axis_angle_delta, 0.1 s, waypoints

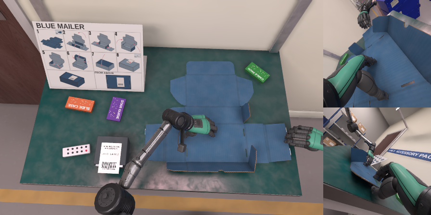R 523 -286 820, 25 67 -70, 12 70 71, 24, tips 15 27 124, 21 66 125, 4 66 125, -12 67 122, -28 69 109. L 553 67 795, 3 -3 -100, -10 100 -3, 96, tips 15 11 122, 21 -106 124, 4 -106 126, -13 -107 122, -28 -104 102. Base. Camera 210 210 1848, 40 1 -91, 2 -100 0

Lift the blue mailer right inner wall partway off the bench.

right position: 0.2 1.1 -1.3; rotation: -0.82 0.55 0.18 1.1; gripper: 2.5; thumb: 0.0 0.0 0.0; index: 0.0 0.0 0.0; middle: 0.0 0.0 0.0; ring: 0.0 0.1 0.0; little: 0.0 0.1 0.0
left position: 0.0 0.1 -1.6; rotation: 0.77 0.60 0.23 1.9; thumb: 0.1 -0.3 0.1; middle: -0.3 -0.3 0.1
base: 0.0 0.0 0.1
